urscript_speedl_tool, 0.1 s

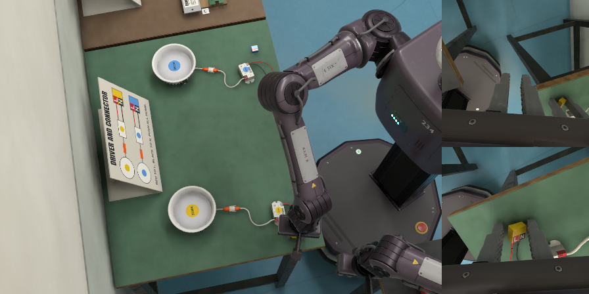R 180 1722 387, 0 100 0, -100 0 9, 30. L 299 1639 268, -18 98 2, -97 -18 13, 14. Base. Camera 1735, -2 93 35, 100 2 0

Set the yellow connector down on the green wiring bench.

speedl(in_tool([0.002, -0.003, 0.000, 0.00, 0.00, 0.00]), a=5) # right
rq_move(175) # right
speedl(in_tool([0.000, 0.000, 0.000, 0.00, 0.00, 0.00]), a=5) # left
rq_move(223) # left
set_base([0.000, 0.000, 0.00])
